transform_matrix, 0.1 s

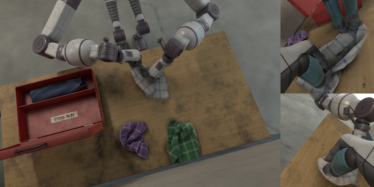R 628 -103 887, 0 0 -100, 9 100 0, 0, tips 20 52 153, 29 65 155, 5 61 155. L 723 8 822, -1 2 -100, -49 87 3, 5, tips 22 -43 153, 30 -68 155, 6 -69 155. Base. Camera 1165 -187 2020, -29 6 -96, 30 95 -4
right matrix: -0.996 0.088 0.000 0.628 0.088 0.996 -0.001 -0.103 -0.001 -0.001 -1.000 0.887; gripper: 0.000; thumb: 0.020 0.052 0.153; index: 0.029 0.065 0.155; middle: 0.005 0.061 0.155
left matrix: -0.870 -0.492 -0.015 0.723 -0.492 0.870 0.024 0.008 0.001 0.028 -1.000 0.822; gripper: 0.005; thumb: 0.022 -0.043 0.153; index: 0.030 -0.068 0.155; middle: 0.006 -0.069 0.155
base: 0.000 0.000 0.000

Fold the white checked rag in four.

right matrix: -0.996 0.088 0.000 0.628 0.088 0.996 -0.002 -0.102 -0.001 -0.002 -1.000 0.887; thumb: 0.025 0.085 0.138; index: 0.028 0.042 0.145; middle: 0.007 0.050 0.149
left matrix: -0.870 -0.493 -0.018 0.722 -0.493 0.869 0.029 0.012 0.001 0.034 -0.999 0.819; gripper: 0.000; thumb: 0.021 -0.047 0.153; index: 0.030 -0.063 0.155; middle: 0.006 -0.064 0.155
